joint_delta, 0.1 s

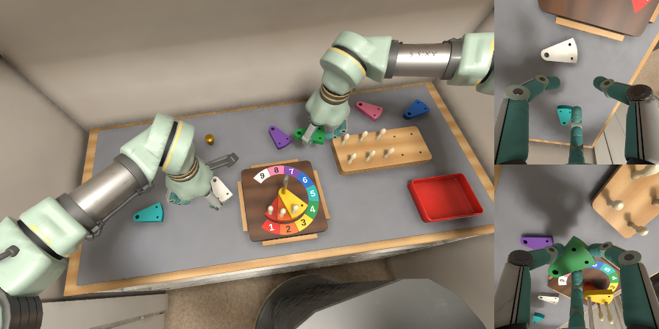R joints 106 19 -113 78 -97 89 29, 579 -101 115, 2 3 -100, -100 3 -2, 41, tips 0 -28 146, 24 14 146, -25 15 146. L joints 109 40 -113 99 -105 92 -120, 512 223 119, 0 0 -100, -84 -54 0, 55, tips 0 36 146, 31 -18 146, -31 -18 146. Torso joints 299. Base. Camera 284 151 683, 43 -9 -90, -30 -95 -5

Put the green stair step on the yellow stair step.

R558495530620511526679485t500514495i487490494m515491494 L500500500500500500500501t500499500i500500500m501500500 B500500500
